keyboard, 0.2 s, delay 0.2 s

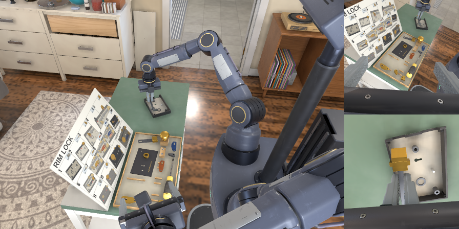R -98 885 1040, 0 100 -1, 96 0 29, 7. L -44 557 296, -22 50 84, 94 -11 32, 110. Base. Camera 948, 2 69 72, 100 -3 0

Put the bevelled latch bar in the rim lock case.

R> f7 w3 x7
